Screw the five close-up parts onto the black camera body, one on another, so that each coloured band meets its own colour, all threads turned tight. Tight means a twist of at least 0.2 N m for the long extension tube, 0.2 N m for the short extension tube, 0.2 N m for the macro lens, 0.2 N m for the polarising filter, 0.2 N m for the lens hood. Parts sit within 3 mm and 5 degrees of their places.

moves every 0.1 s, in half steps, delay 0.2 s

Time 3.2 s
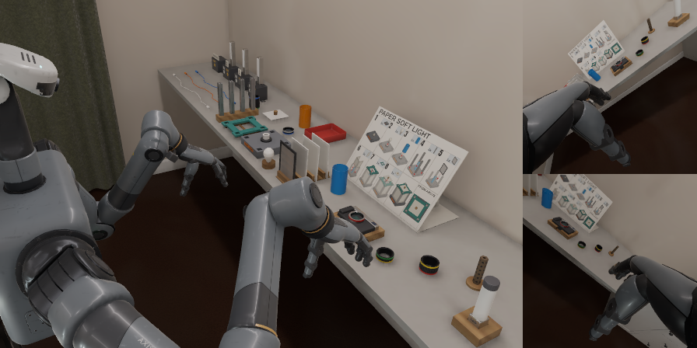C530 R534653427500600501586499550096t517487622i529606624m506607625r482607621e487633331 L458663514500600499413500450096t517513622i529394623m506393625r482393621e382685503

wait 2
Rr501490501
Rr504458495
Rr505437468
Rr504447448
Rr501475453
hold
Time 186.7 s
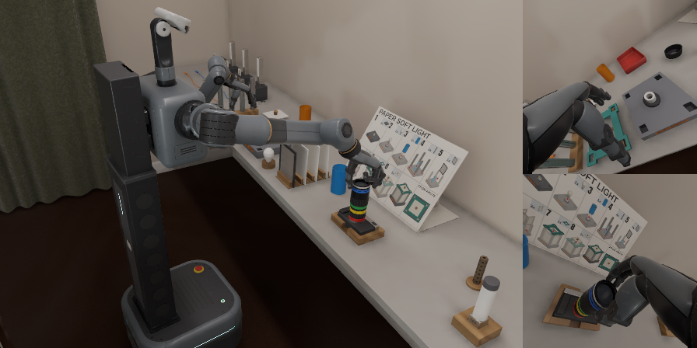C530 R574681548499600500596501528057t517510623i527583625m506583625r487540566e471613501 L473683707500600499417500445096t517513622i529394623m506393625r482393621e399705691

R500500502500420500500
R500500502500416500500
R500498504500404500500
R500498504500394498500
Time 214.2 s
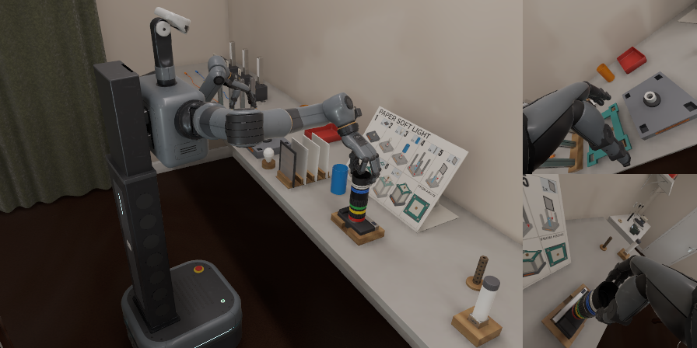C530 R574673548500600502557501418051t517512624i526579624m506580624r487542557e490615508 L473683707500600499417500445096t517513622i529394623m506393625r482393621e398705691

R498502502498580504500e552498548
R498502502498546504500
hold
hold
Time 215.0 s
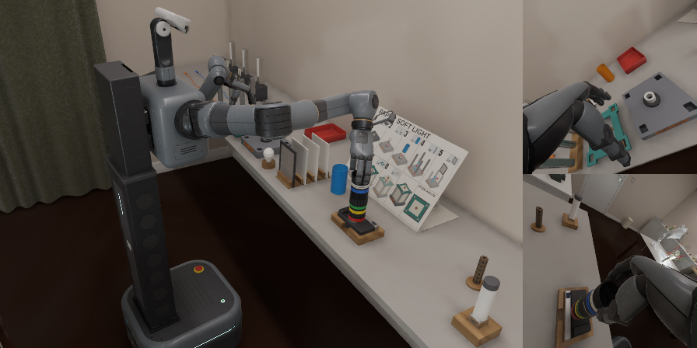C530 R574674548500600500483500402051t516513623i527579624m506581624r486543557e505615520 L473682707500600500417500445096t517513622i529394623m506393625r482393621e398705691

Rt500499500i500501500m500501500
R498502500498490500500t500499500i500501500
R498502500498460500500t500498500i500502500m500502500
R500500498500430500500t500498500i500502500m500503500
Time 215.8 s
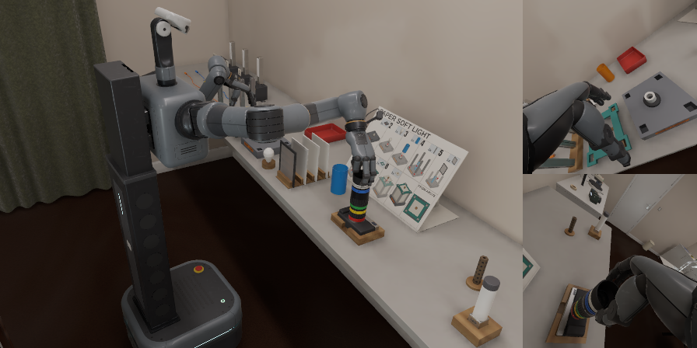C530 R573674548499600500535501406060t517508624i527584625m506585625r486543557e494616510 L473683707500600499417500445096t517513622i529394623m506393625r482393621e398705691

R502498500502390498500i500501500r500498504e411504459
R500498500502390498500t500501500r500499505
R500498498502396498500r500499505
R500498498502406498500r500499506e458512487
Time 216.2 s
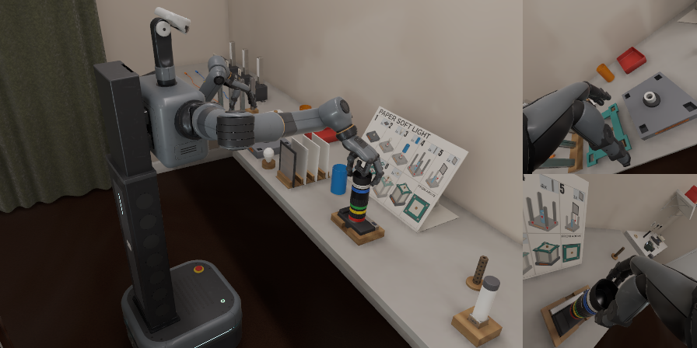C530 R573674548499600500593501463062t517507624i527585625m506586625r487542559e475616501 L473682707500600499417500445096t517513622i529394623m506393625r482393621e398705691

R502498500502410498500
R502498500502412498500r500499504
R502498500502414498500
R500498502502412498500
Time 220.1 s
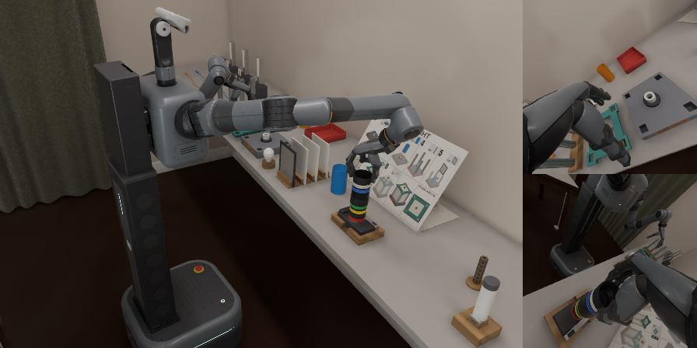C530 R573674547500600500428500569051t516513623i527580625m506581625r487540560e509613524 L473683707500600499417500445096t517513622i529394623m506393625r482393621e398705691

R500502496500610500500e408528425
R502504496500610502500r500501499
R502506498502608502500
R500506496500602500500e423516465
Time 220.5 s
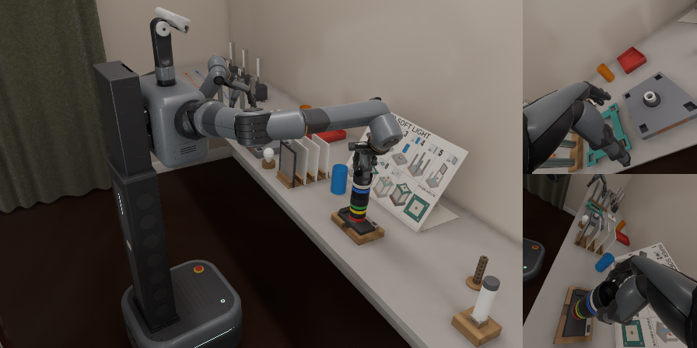C530 R573674548500600499503501600051t517513624i527580625m506581625r487541558e491617508 L473682707500600499417500445096t517513622i529394623m506393625r482393621e398705691

R500506494498594500500r500501499
R502506494498590500500
R500506494498586500500e466486495
R500506494498586500500
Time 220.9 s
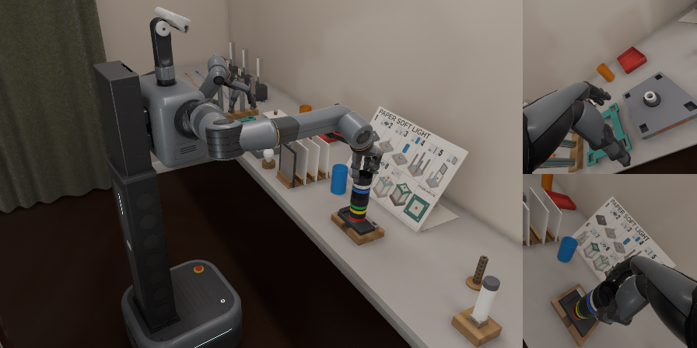C530 R573673548499600500578501563051t517513624i527580625m506581625r486542557e472619500 L473683707500600499417500445096t517513622i529394623m506393625r482393621e398705691

R500506492498588500500
R498508494498590500500e518492507
R498508496498596500500e540496511
R500508498498604502500e565494522
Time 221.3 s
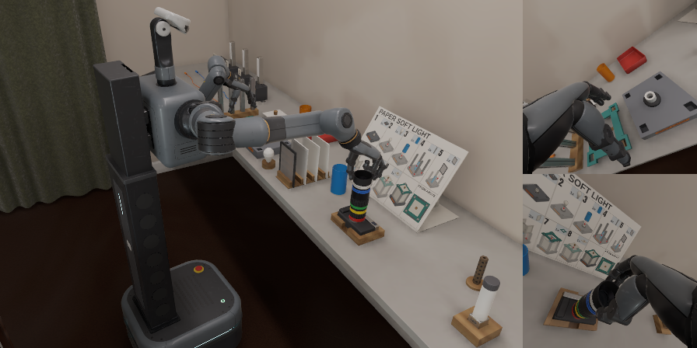C530 R573673548499600500600501502051t518513624i527580625m506581625r486543557e472616500 L473683707500600499417500445096t517513622i529394623m506393625r482393621e398705691

R502506498498608502500e583496533
R500506498498610502500
R500506498498610502500
R498504498498610504500t499515499m500494499
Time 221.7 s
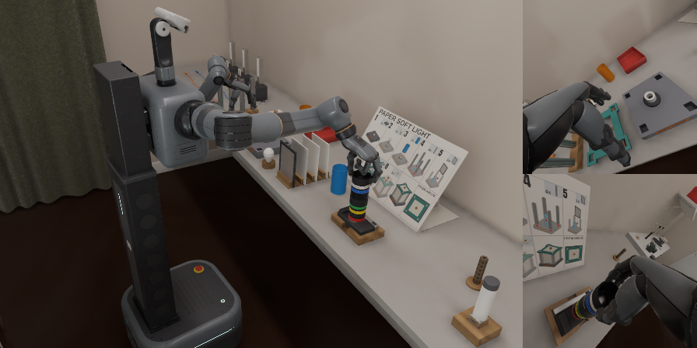C530 R573674548500600502572501431051t517511624i526579624m506579625r486543557e488616507 L473683707500600499417500445096t517513622i529394623m506393625r482393621e398705691

R498504500498600504500
R498502502498588504500
R496502502498560504500
hold
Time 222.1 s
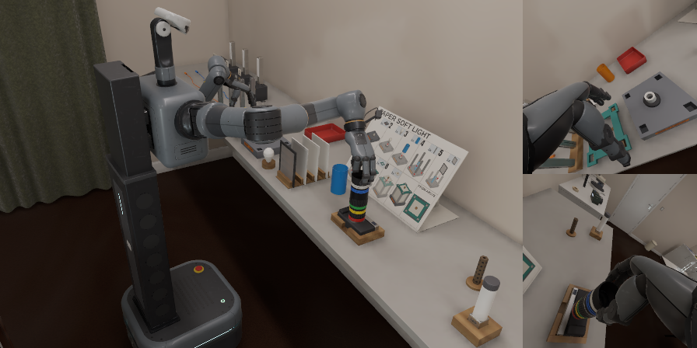C530 R574674548501600501510501400051t516512624i526578624m506580625r486543557e500616515 L473683707500600500417500445096t517513622i529394623m506393625r482393621e399705691

R496502502498504502500
hold
hold
R498504502500504502500t501512499i500494500
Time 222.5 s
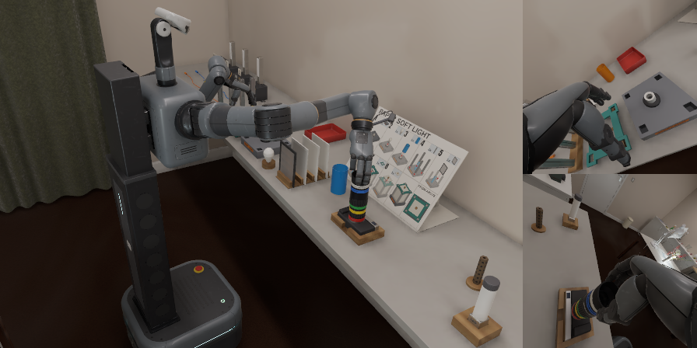C530 R574674548501600501482501402051t516512624i526579624m506580625r486543557e505616519 L474683707500600500417500445096t517513622i529394623m506393625r482393621e399705691

R498502502500506502500t501505500i500497500m500497500
Rt500499500i500501500m500501500
R496504500498490500500
R496504500498460500500t499498500i500502500m500502500
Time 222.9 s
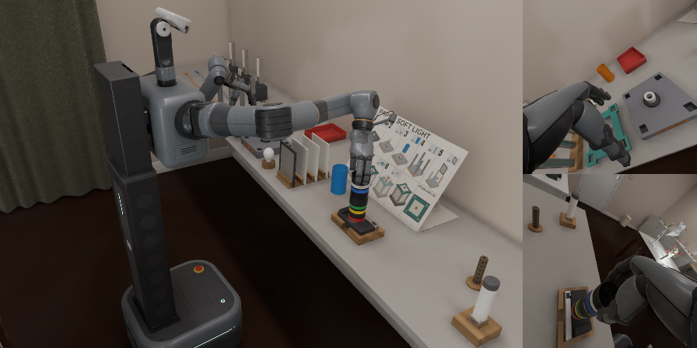C530 R574674548500600501479501402052t516512624i527579625m506581625r486543557e506616520 L474683707500600499417500445096t517513622i529394623m506393625r482393621e399705691

R498502498500430500500t499498500i500502500m500502500
R498500496500410500500t500497500i500504500m500504500
R500498496500396500500t500497500i500504500m500504500r500498504
R500500498500390498500t501498500r500498506e416498447
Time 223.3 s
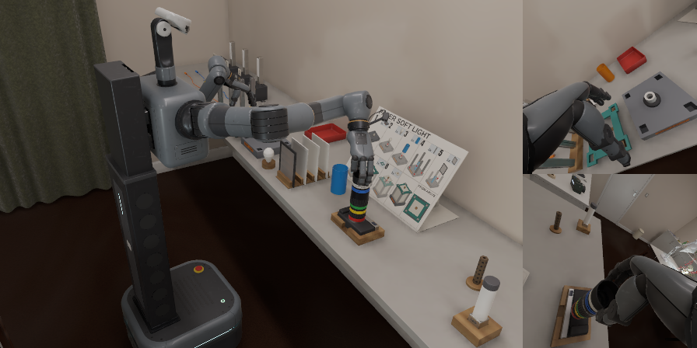C530 R574674548500600501516501401057t516509624i527582625m506583625r486543557e498616513 L473683707500600499417500445096t517513622i529394623m506393625r482393621e398705691

R500500498500390498500t501500500i500502500r500498507
R500500498500388498500r500500506
R500500498500390498500r500500504
R500500498500398498500e439512478
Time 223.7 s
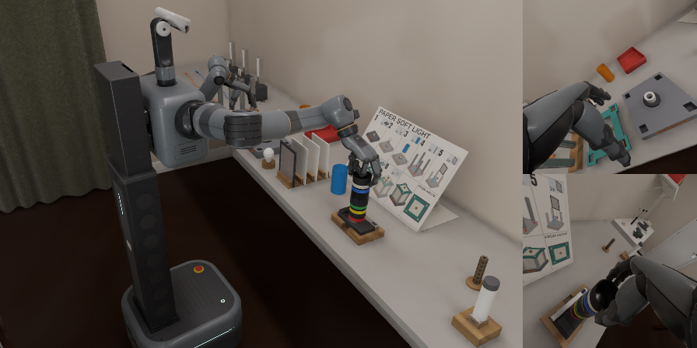C530 R573674548499600500583501445063t517507624i527586625m506586625r487540563e479615503 L473683707500600499417500445096t517513622i529394623m506393625r482393621e398705691

R500500500500404498500r500500501
R502500500502408498500r500500501
R502498498502412498500
R500498500500414498500
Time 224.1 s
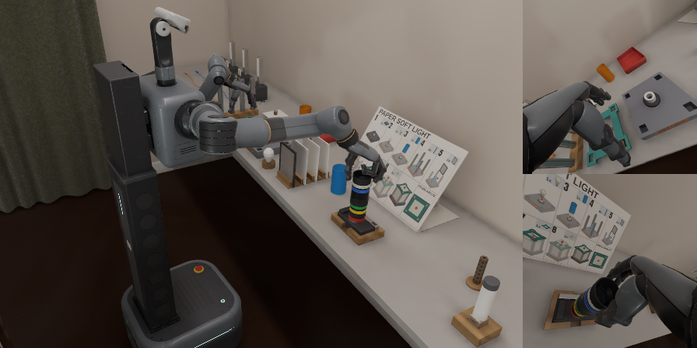C530 R573674548499600499598501517063t517507624i527586625m506586625r487541566e470617500 L473682707500600499417500445096t517513622i529394623m506393625r482393621e398705691

R500500502500412500500
R500500502500410500500
R500498504502404498500i500499500
R500496504502396498500
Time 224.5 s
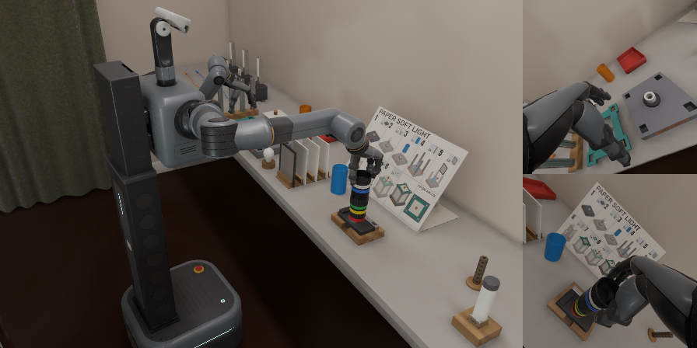C530 R573674547500600499573501568063t517507624i527587625m506586625r487541567e474619500 L473683707500600499417500445096t517513622i529394623m506393625r482393621e398705691

R500496502500390498500
R500498502498390498500
R502498502498392498500
R500500500498390500500
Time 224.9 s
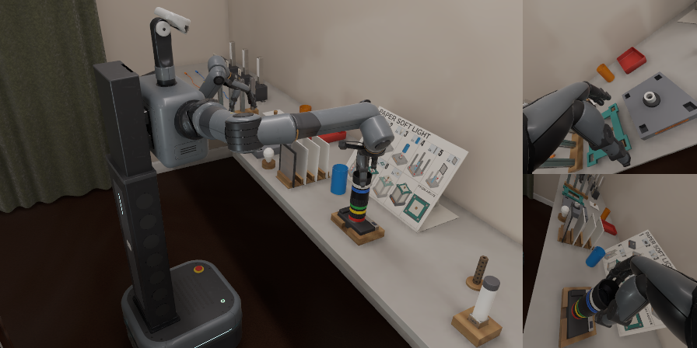C530 R573674547501600500505500600063t517507624i527586625m506586625r487541567e490617507 L473682707500600500417500445096t517513622i529394623m506393625r482393621e398705691

R498502500496390500500e577484585
R498502500496392500500
R500498500496398500500
R498502500496408500500
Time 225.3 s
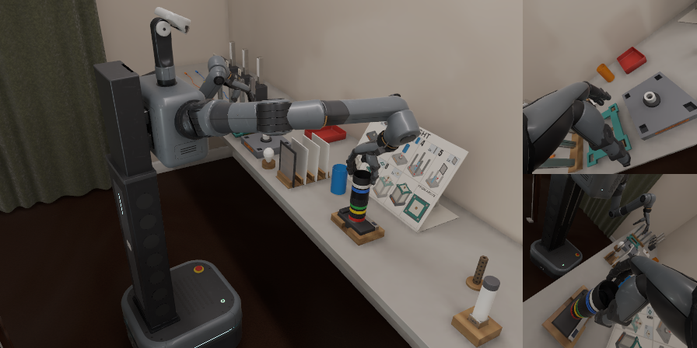C530 R573674547501600501430500571063t517507624i527586625m506586625r487541567e508613523 L473683707500600500417500445096t517513622i529394623m506393625r482393621e398705691

R498502498498436500500
R498502498498474500500
R500500498498494500500
hold
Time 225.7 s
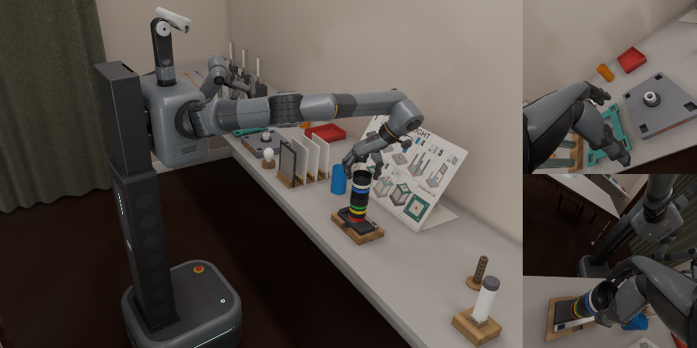C530 R573674547500600501401500511063t517507624i527586625m506586625r487541567e514613532 L473683707500600499417500445096t517513622i529394623m506393625r482393621e398705691

Rt500499500i500499500m500499500
Rt500504500i500495500m500495500
hold
Ri500495500m500495500
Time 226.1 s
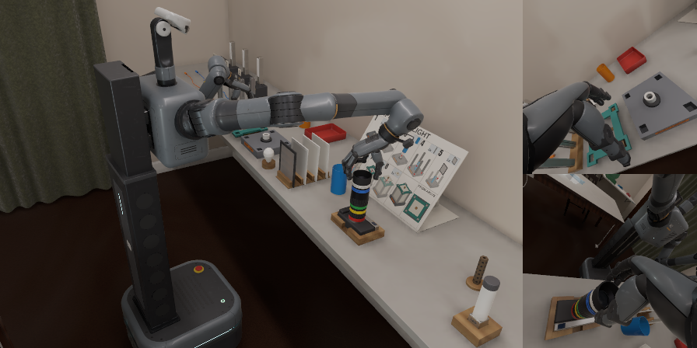C530 R574674547500600501401500510062t517507624i527585625m506586625r487541567e514613532 L473683707500600499417500445096t517513622i529394623m506393625r482393621e398705691

Rt500503500i500495500m500495500
Rt500504500i500495500m500499500
Rt500499500i500499500
R500500500t501510499i500496499m500494498r500500499
Rt501520497i499491499m500489497r500500497
Rt502527495i499487498m500486496
Rm500487497r500500497
R500500500500520500500t502527495i499485498m500484497r500500497
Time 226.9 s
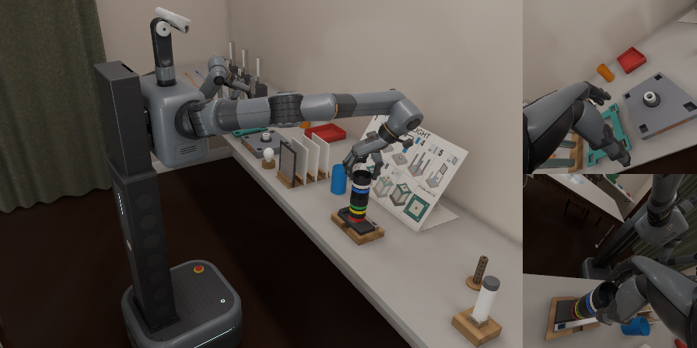C530 R574674547500600500401500511051t517512624i526579624m506580624r487541566e514613532 L473683707500600499417500445096t517513622i529394623m506393625r482393621e398705691

R500500500500550500500r500500497
R500500500500576500500r500500497e483496475
R500500500500594502500
R502500500502600502500r500501497
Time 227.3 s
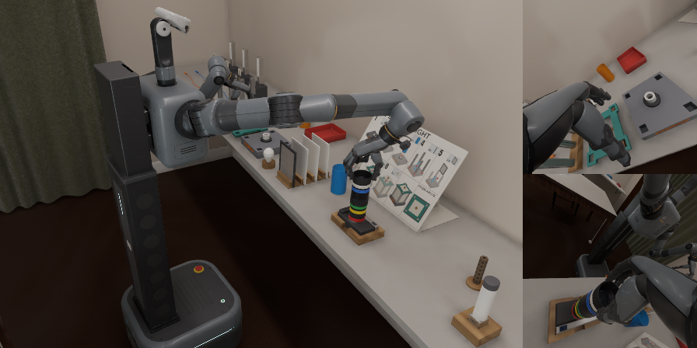C530 R573674547500600500404500528050t516513624i526578624m506580625r487541562e513614531 L473683707500600499417500445096t517513622i529394623m506393625r482393621e398705691

R502500498502604500500
R500502496500604500500
R500502496502604502500r500501498
R502502496502604502500
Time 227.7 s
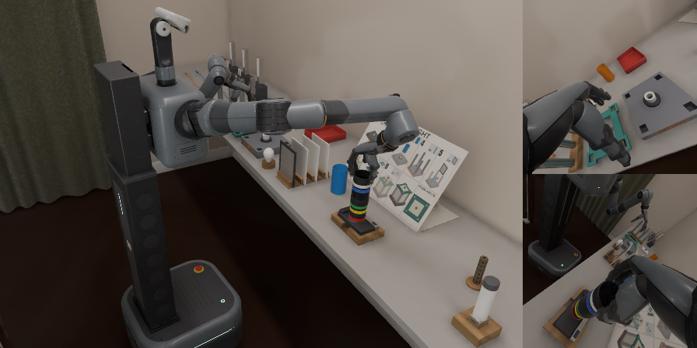C530 R573674548500600499457501590050t516513624i526579625m506580625r487542558e500615515 L473683707500600499417500445096t517513622i529394623m506393625r482393621e398705691

R502504496500602500500e412530441
R500506496500602500500
R500506494500602500500e421516465
R502506492498596502500
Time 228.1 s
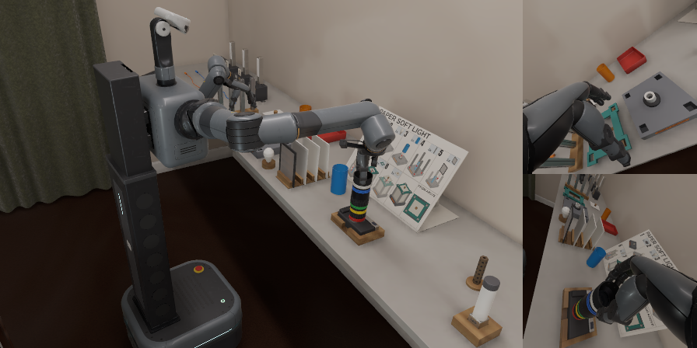C530 R573674548499600499524501597050t516513624i526579625m506580625r486542557e486619505 L473683707500600499417500445096t517513622i529394623m506393625r482393621e398705691

R500506494498590500500
R500506494498584500500e466486495
R498506492498584500500
R500508492498586500500
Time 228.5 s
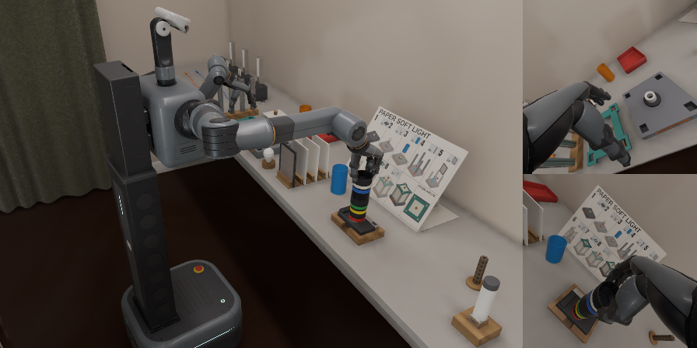C530 R573673548500600500587500550050t517513624i526579625m506580625r486542556e471618500 L473683707500600499417500445096t517513622i529394623m506393625r482393621e398705691

R498508492498592502500
R498508494498600502500e542496511
R500508498498602502500e563498520
R502508498498604502500e579500529
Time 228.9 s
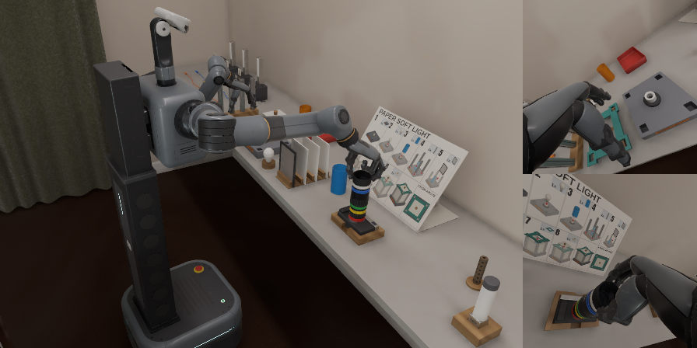C530 R573673548500600501600500494050t517513624i526579625m506580625r486542556e472615501 L473683707500600499417500445096t517513622i529394623m506393625r482393621e398705691

R500506496498604502500
R498506498498604502500
R498506498498594504500
R498504498498582504500
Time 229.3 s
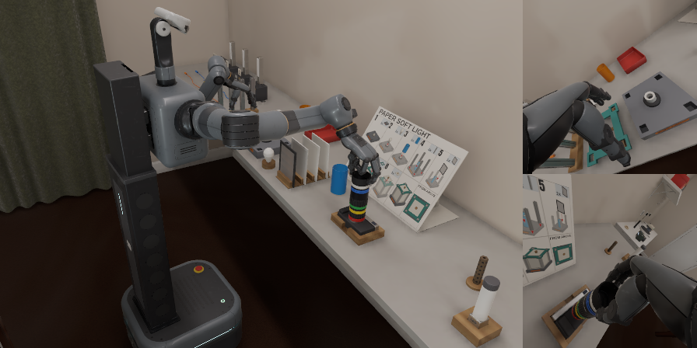C530 R573674548501600501566500425050t517512624i526578625m506579625r486542556e487616506 L473683707500600499417500445096t517513622i529394623m506393625r482393621e398705691

R498504500498566504500
R500504500498548502500t506528495i499488498m500486496
R500504500500540502500
R500504500500538502500t508528495m500485496
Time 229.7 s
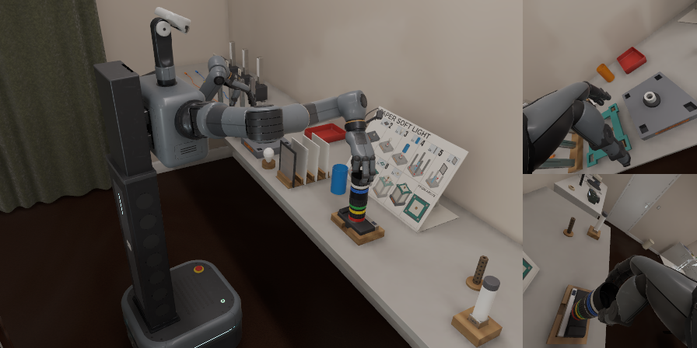C530 R574674548501600500506500400050t513512623i526577625m506580625r486542556e502616516 L474683707500600500417500445096t517513622i529394623m506393625r482393621e398705691

R498502502500528502500
hold
Rt505525495m500483496
hold
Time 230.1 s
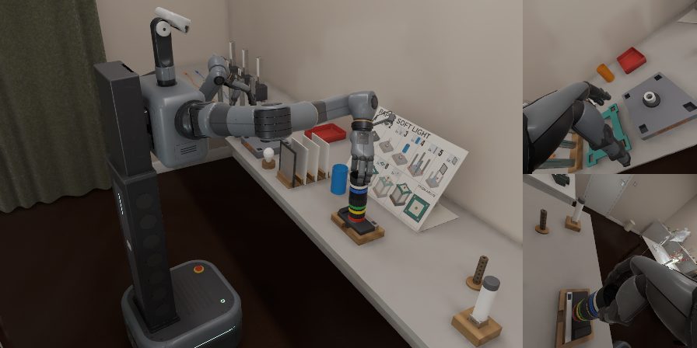C530 R574674547501600500484500401047t516515623i526574624m506581625r486542556e505616519 L474683707500600500417500445096t517513622i529394623m506393625r482393621e398705691

Rt505524496i499492499
R498504504500498502500t502511499i500496500m500492499
R496504504500494502500t499500500i500501500m500500501
R494504504502486500500t499499500m500501500
R494504502502476500500t499498500i500501500m500501500
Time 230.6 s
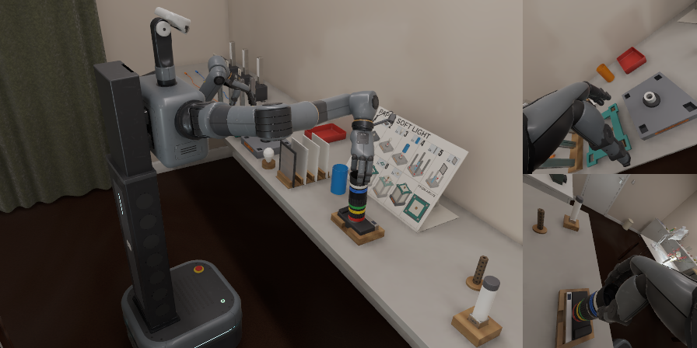C530 R574674547500600499485500401047t517514624i526575624m506581625r486542556e505616519 L474683707500600500417500445096t517513622i529394623m506393625r482393621e398705691

R494502502500468502500i500501500m500501500
R496500502500466500500t500497500i500502500m500503500
R496500500500466500500t500494500i501509500m500506500r500499504
R496500500500470500500i501510500m500504500r500499505
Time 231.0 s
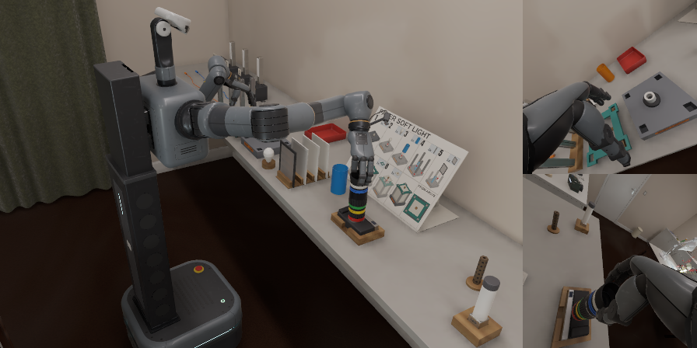C530 R574674548500600500504500400053t516511624i526578624m506583625r486542556e501616516 L473683707500600499417500445096t517513622i529394623m506393625r482393621e398705691

R498500498500480500500t500496500m500501500r500500506
Rt501500500i500502500r500499506
R502500500500498500500i500499500r500499505
Rt500502500i500498500
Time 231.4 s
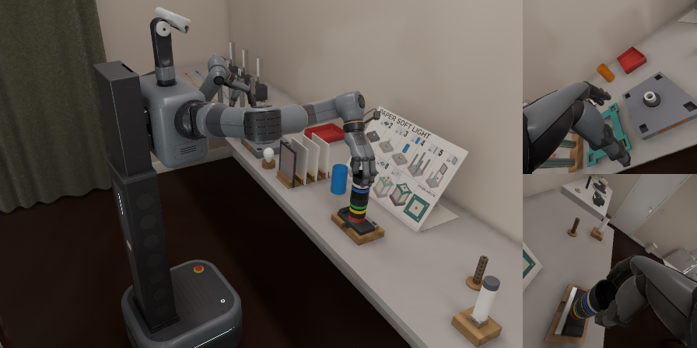C530 R573674548500600500522500402065t516506624i527587625m506588625r487541561e498616513 L473682707500600499417500445096t517513622i529394623m506393625r482393621e398705691

Rt500501500r500500502
R500498504t500505500i499494500m500495499r500500501
R506500508
R506500508t500505500i499495500m500495500
